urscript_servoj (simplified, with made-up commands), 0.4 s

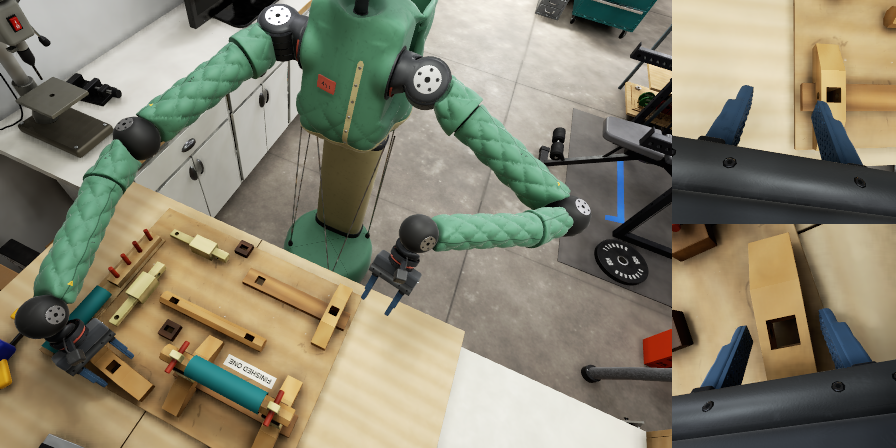R joints 76 23 -74 47 -78 73 -65, 1073 -154 50, 7 53 -84, 99 -14 0, 66. L joints 44 70 -42 130 -122 76 42, 690 355 166, 56 -11 -82, -19 -98 0, 58. Torso joints 862. Base. Camera 1084 326 1018, -54 -15 -83, -41 91 10
right: servoj([1.3209, 0.4007, -1.2878, 0.8123, -1.3577, 1.2672, -1.1329])
right: rq_move(103)
left: servoj([0.7644, 1.2212, -0.7286, 2.2698, -2.1342, 1.3198, 0.7321])
left: rq_move(121)
set_torso([0.862])
set_base([0.000, 0.000, 0.0000])

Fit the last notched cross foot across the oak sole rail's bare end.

right: servoj([1.3178, 0.4012, -1.2862, 0.8129, -1.3580, 1.2595, -1.1378])
right: rq_move(196)
